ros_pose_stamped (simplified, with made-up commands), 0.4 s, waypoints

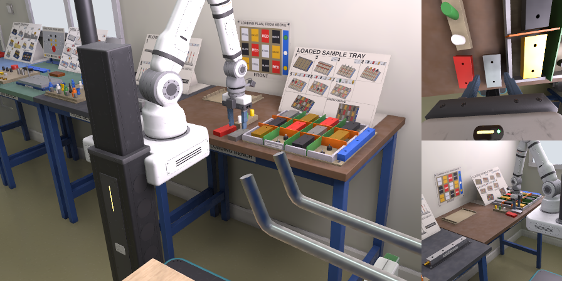R 384 -71 54, 0 0 -100, -8 -100 0, 54. Base. Camera -914 -978 673, 71 58 -40, 61 -79 -6
pose: {position: {x: 0.3844, y: -0.0711, z: 0.0536}, orientation: {x: 0.999, y: -0.040, z: 0.000, w: 0.002}}
gripper: {position: 0.0538}
base: {forward: 0.0000, left: 0.0000, turn_left: 0.000}

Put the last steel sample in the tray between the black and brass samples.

pose: {position: {x: 0.3868, y: -0.0727, z: 0.0135}, orientation: {x: 0.999, y: -0.042, z: -0.001, w: 0.001}}
